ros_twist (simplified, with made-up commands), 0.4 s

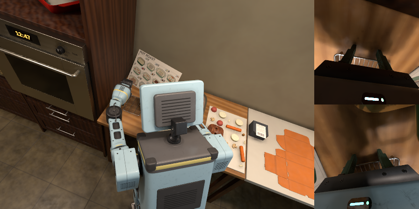R 596 8 873, -3 -5 -100, -85 53 0, 60. L 691 163 874, 5 6 -100, 85 -53 1, 60. Base. Camera -282 313 2081, 58 -26 -77, -23 -96 15

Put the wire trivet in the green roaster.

right_twist: {linear: {x: 0.017, y: 0.032, z: -0.002}, angular: {x: 0.00, y: 0.00, z: 0.00}}
right_gripper: {position: 0.060}
left_twist: {linear: {x: -0.018, y: -0.030, z: -0.002}, angular: {x: 0.00, y: 0.00, z: 0.00}}
left_gripper: {position: 0.060}
cmd_vel: {linear: {x: 0.000, y: 0.000}, angular: {z: 0.000}}
